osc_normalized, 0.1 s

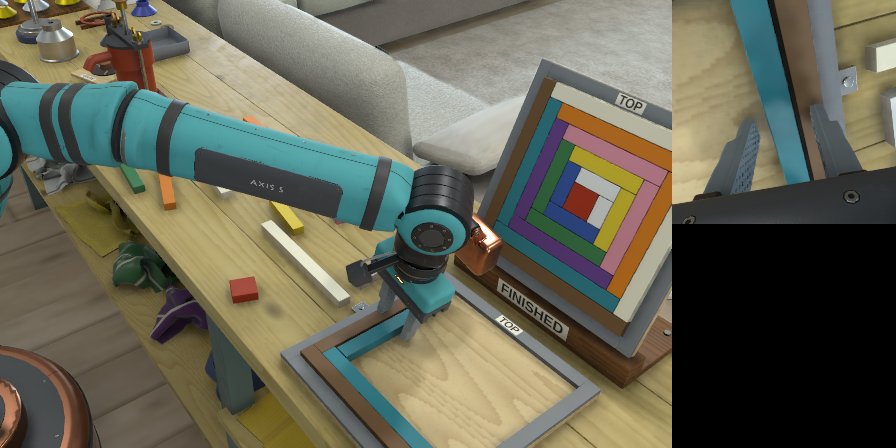R 728 -472 34, -4 24 -97, -12 96 25, 42. Base. Camera 329 -1047 719, 37 71 -60, 88 -47 -1

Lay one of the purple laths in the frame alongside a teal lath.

[0.002, 0.000, 0.003, 0.000, 0.000, 0.000, 0.23, 0.000, 0.000, 0.000]
